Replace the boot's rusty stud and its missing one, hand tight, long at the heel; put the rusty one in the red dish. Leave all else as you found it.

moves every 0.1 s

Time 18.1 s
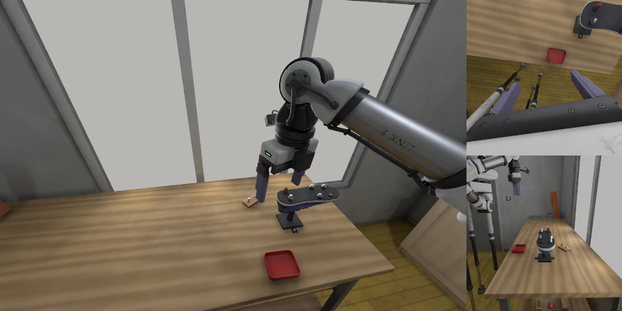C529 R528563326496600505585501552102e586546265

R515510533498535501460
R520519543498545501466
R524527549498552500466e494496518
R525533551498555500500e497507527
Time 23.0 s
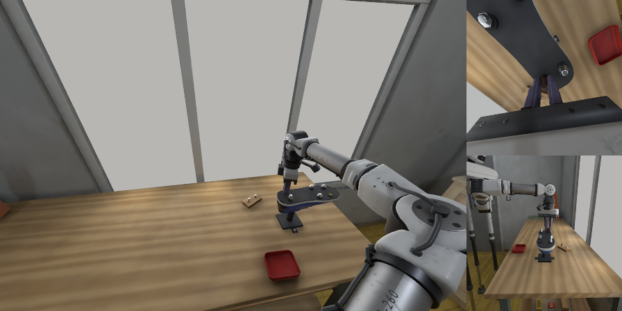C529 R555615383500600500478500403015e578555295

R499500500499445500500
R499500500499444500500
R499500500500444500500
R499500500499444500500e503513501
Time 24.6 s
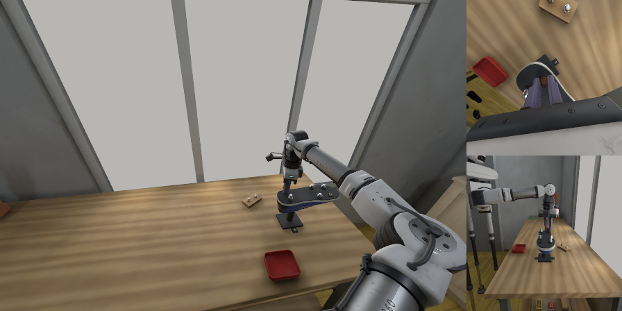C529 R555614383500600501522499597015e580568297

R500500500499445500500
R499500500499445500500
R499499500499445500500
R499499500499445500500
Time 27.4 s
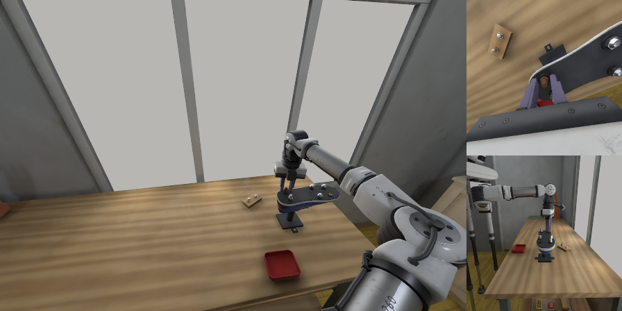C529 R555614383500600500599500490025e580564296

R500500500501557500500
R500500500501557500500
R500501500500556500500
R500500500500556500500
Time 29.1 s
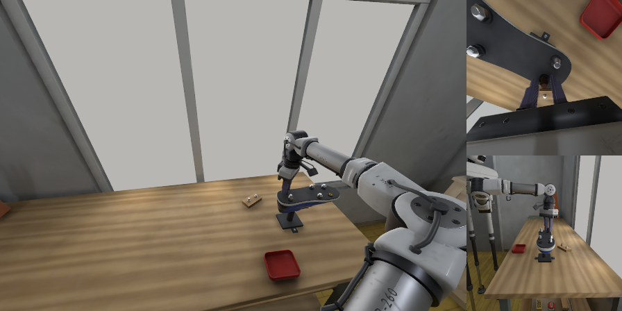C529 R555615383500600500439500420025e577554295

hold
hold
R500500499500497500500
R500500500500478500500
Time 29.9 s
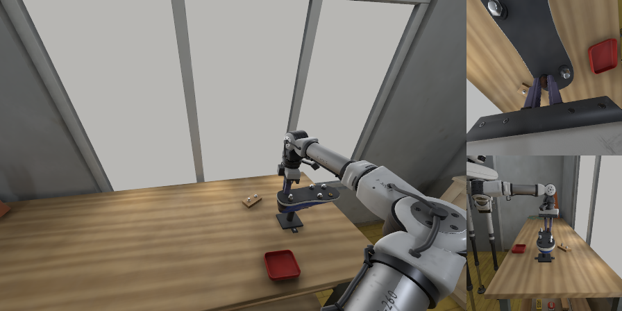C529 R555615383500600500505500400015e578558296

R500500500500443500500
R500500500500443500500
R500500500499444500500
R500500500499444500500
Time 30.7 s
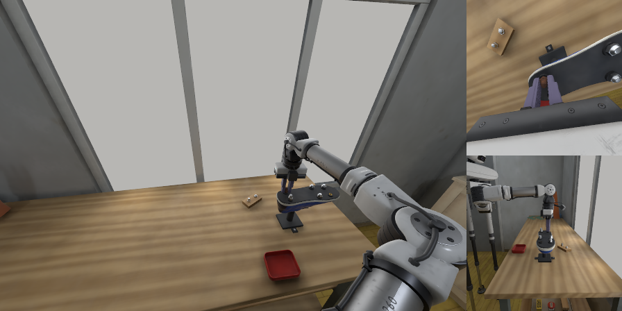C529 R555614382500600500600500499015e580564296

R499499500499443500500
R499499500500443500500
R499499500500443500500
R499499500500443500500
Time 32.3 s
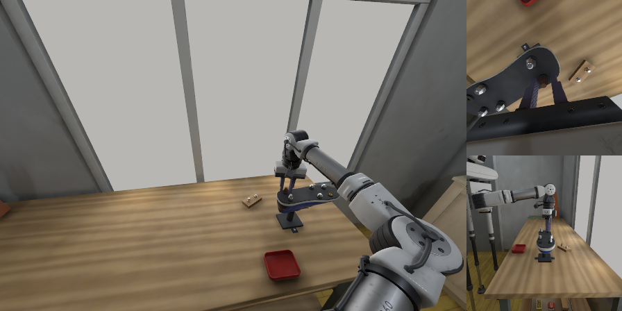C529 R555614383500600501401500512030e580571297

R500500500499504500500
R501501500500523500500
R501500500500543500500e500500500
R500500499501554500500
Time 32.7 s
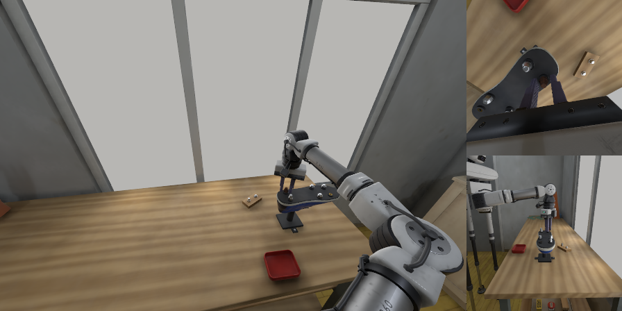C529 R555614383500600500409500542025e580571298

R500500500501556500500
R500500500500557500500
R500500500500557500500
R500500500500557500500
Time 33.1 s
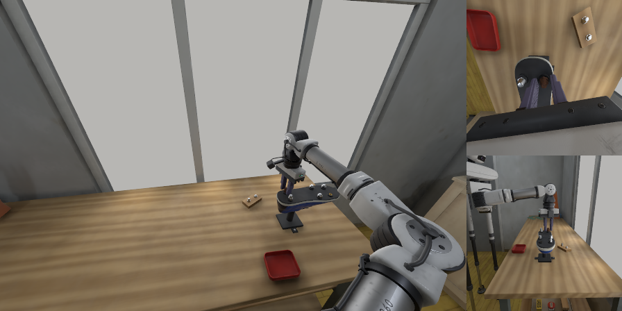C529 R555614383500600500458500591025e580569297

R500500500501556500500
R500500500501556500500
R500500500501556500500
R500500500500557500500
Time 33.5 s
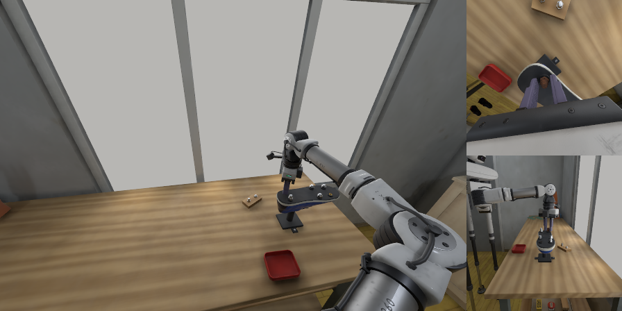C529 R555614383500600500545500589025e580567297

R500500500500557500500e499496500
R500500500501557500500
R500500500501556500500
R500500500501556500500
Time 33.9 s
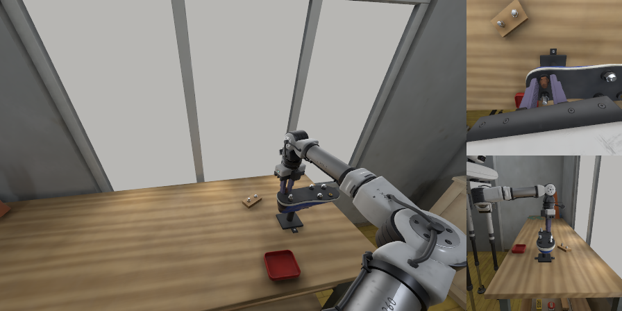C529 R555614383500600500596500529025e580565296

R500500500500556500500
R500500500500557500500
R500499501500557500500
R500499500501557500500
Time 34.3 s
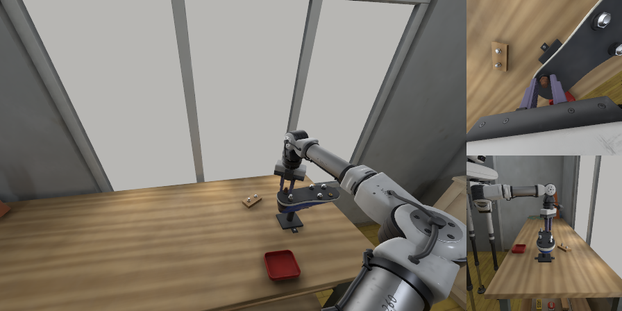C529 R555614383500600500587500451025e579562296

R500500500501556500500e499494499
R500500500500556500500
R500500500500556500500
R500500500500557500500
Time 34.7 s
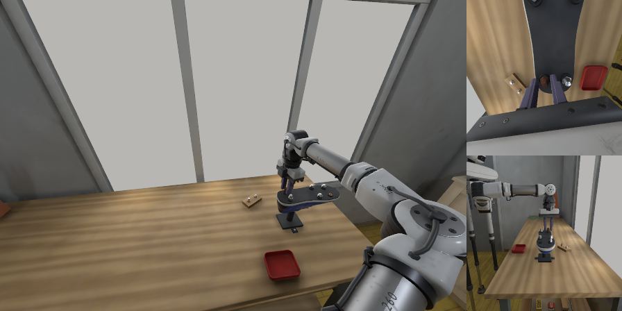C529 R555614383500600500535500406025e578559296

R500500500501557500500
R500500500501557500500
R500500500500553500500e498494499
R500500500500534500500
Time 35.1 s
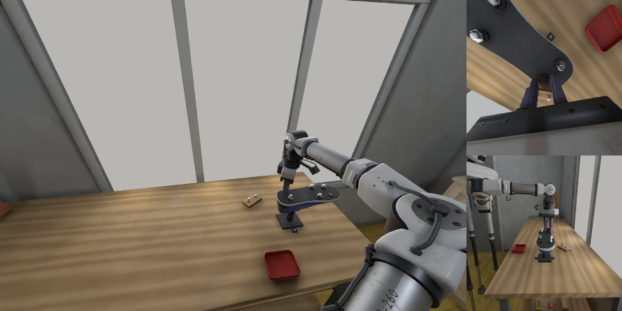C529 R555614383500600500449500414025e577555295

R500500500500513500500
hold
hold
R500500500500500500475
hold
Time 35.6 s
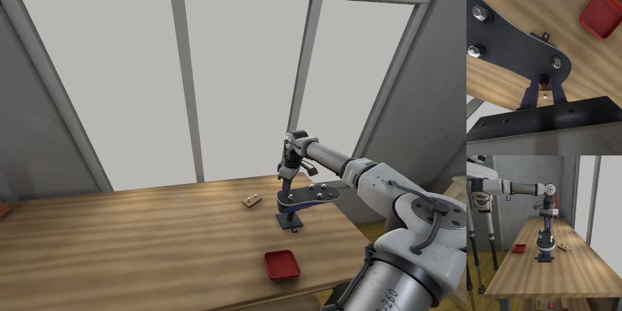C529 R555614383500600500439500421025e577555295

hold
hold
hold
hold
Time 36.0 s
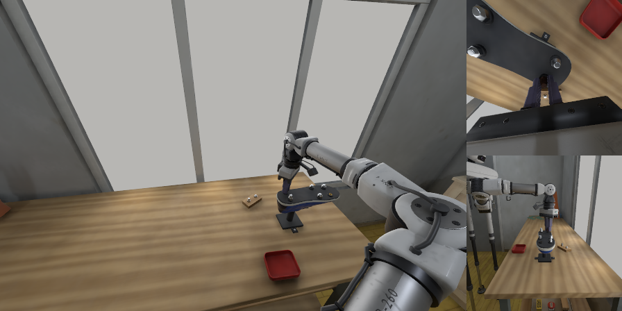C529 R555614383500600500439500421015e577555295

R500500500500488500500
R500500500500466500500
R500500500499450500500
R500500500499445500500
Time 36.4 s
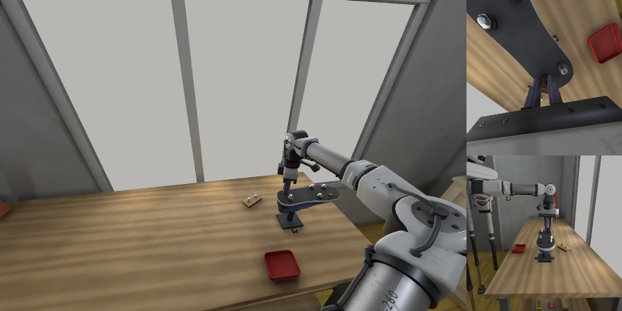C529 R555614383500600500485500401015e578557295

R500500501500444500500
R500500501500443500500
R500500501499443500500
R500500501499443500500
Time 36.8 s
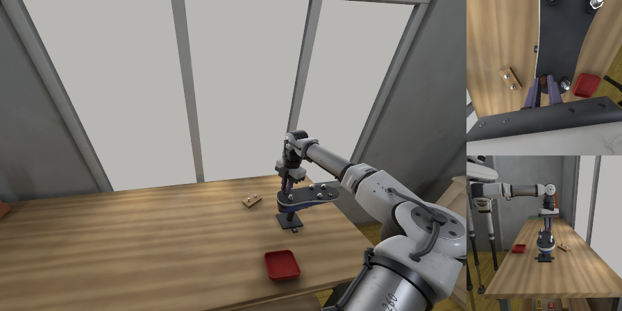C529 R555614383500600500561500421015e579560296

R500500501500444500500
R500500501500444500500
R500500501500443500500
R500500501500443500500
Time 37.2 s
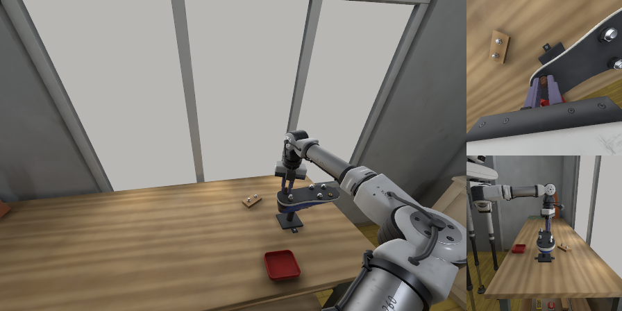C529 R555614382500600500599500489015e580563296

R500500501500443500500
R500500501500444500500
R499500501499444500500
R499500501499443500500
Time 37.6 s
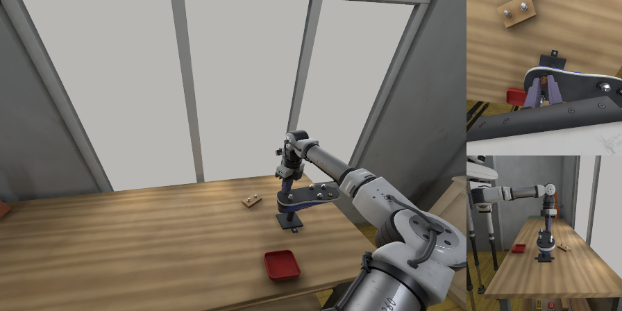C529 R555614383500600500577500564015e580566297

R499500501500443500500
R499500501500443500500
R499499501499444500500
R499499501499444500500
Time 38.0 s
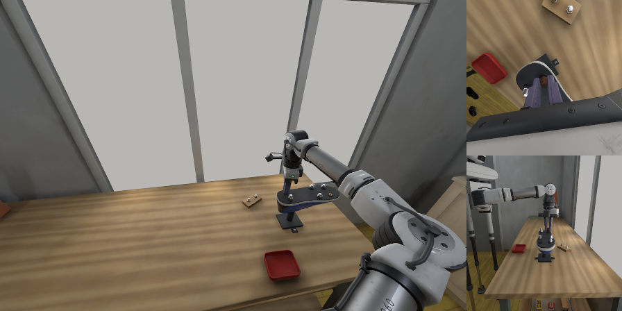C529 R555614383501600500508500600015e580568297

R499499501500443500500
R499499501500443501500
R499499501499443500500
R499499501499443500500
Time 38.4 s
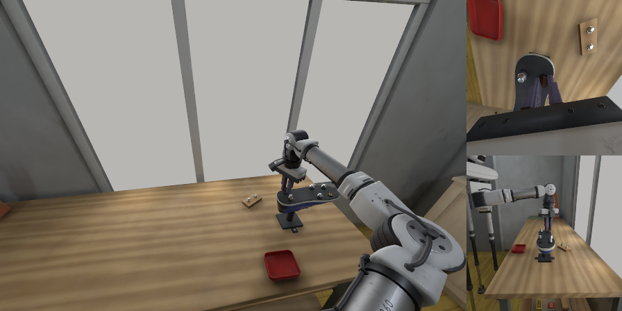C529 R555614383501600500433500574015e580570297

R499499501500443500500
R499499501500444500500
R499499501500456500515
R499499500499477500510
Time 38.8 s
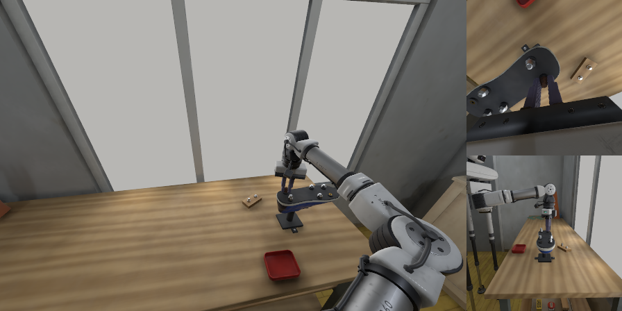C529 R555614383500600500401500515015e580571297

R499499500500493500500
hold
hold
hold
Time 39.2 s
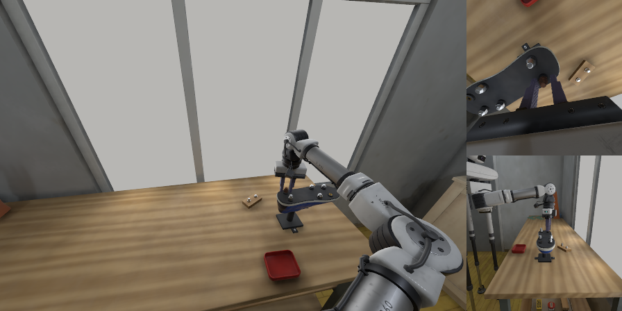C529 R555614383500600501401500512025e580571298

R501501501500512500500
R501501500500534500500e500501500
R500500500500550500500
R500500500500556500500
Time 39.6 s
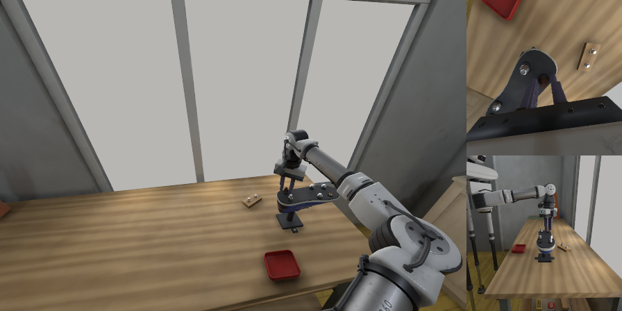C529 R555614383500600500414500550025e580571298

R500500500501556500500
R500500500501556500500
R500499500501557500500
R500500500500557500500
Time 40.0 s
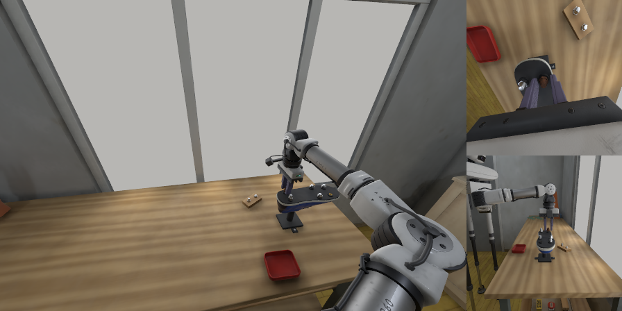C529 R555614383501600500487500599025e580569297

R500500500500557500500
R500500500501556500500
R500500500501556500500e501498497
R500500499501556500500
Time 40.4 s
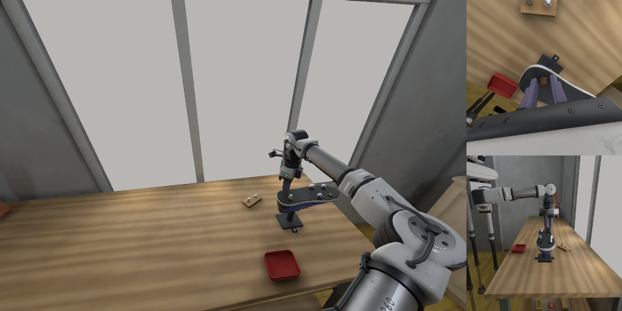C529 R555614383500600500562500579025e580567297

R500500500501557500500
R500500500501557500500
R500500500500557500500
R500500500500556500500
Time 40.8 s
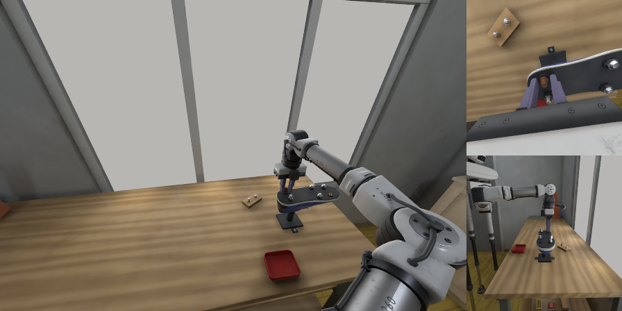C529 R555614383500600500600500509025e580565297

R500500500501556500500
R500500500501556500500
R500499500501557500500
R500500500500557500500
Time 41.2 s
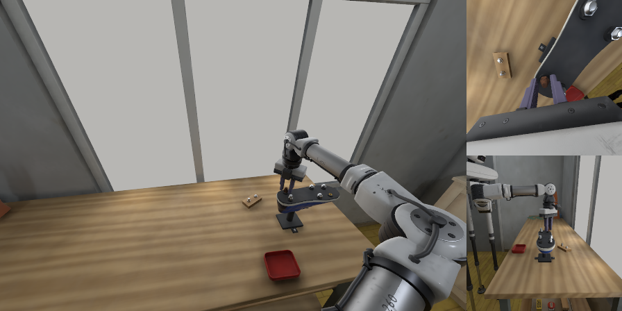C529 R555614383501600500576500435025e579561296

R500501500500557500500
R500500500501556500500e499495499
R500499500501556500500
R500500500501556500500
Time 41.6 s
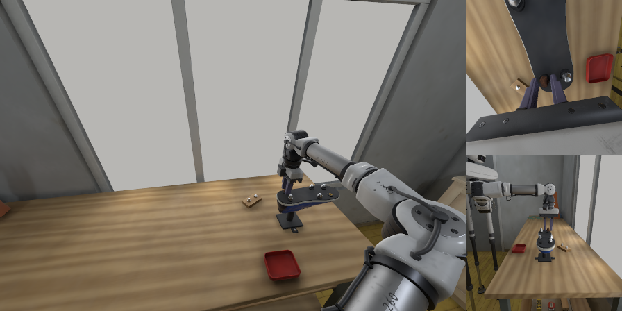C529 R555614383500600500506500400025e579559296

R500500500500557500500
R500500500500557500500
R500500500500545500500
R500500500500523500500
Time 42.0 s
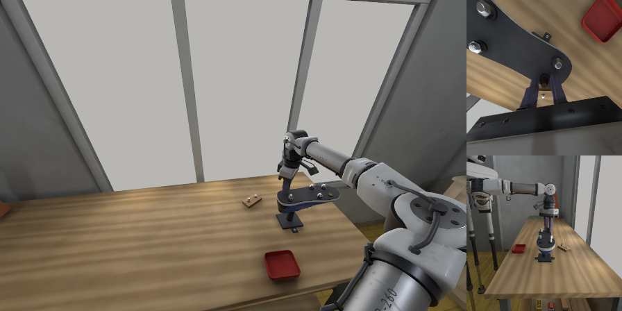C529 R555614383501600500440500420025e577555295

hold
hold
R500500500500500500475
hold
hold
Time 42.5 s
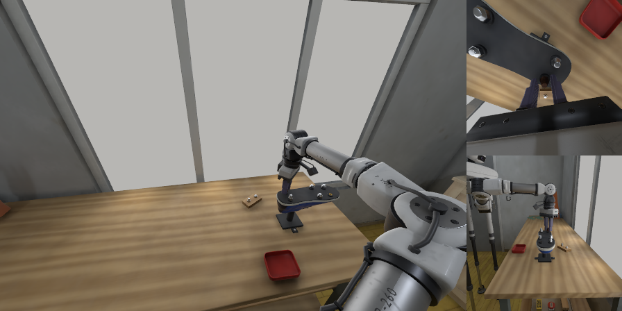C529 R555614383500600500439500421025e577554295

hold
hold
hold
R500500500500496500500
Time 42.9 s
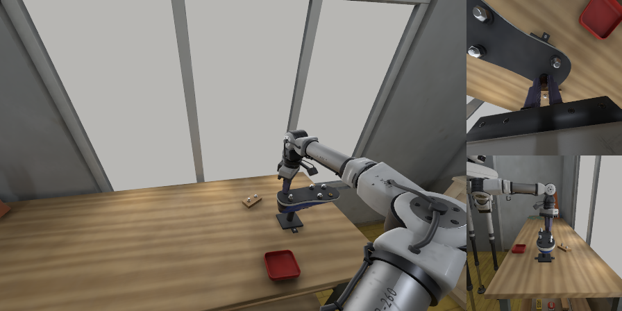C529 R555614383500600500439500421015e577554296

R500500500500477500500
R500500500500457500500
R500500500500446500500
R500500501500444500500
